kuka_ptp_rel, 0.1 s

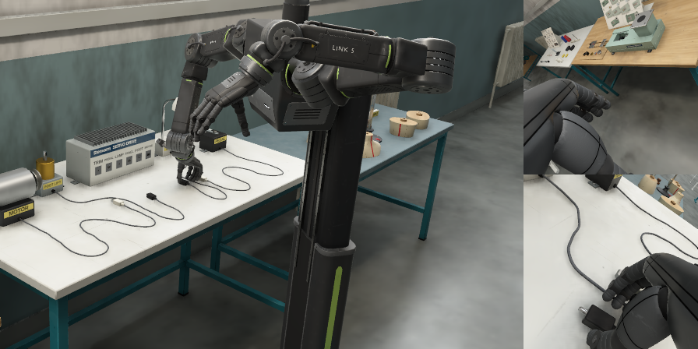R joints 36 74 -109 94 -133 63 20, 157 -530 22, 12 -17 -98, -81 -58 0, 32, tips 13 17 104, 18 62 105, 3 62 105, -10 63 102, -23 64 92. L joints 50 118 -35 122 105 -59 16, 369 431 525, 0 0 -100, -100 0 0, 81, tips 13 10 103, 18 -89 104, 3 -90 105, -11 -90 102, -24 -88 86. Torso joints 921. Base. Camera 762 1580 936, -36 -86 -37, -93 35 9

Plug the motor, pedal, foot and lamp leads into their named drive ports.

R: PTP_REL {A1 -0.11, A2 -0.16, A3 0.01, A4 -0.39, A5 0.08, A6 -0.22, A7 -0.11}
R: GRIP(32.6)
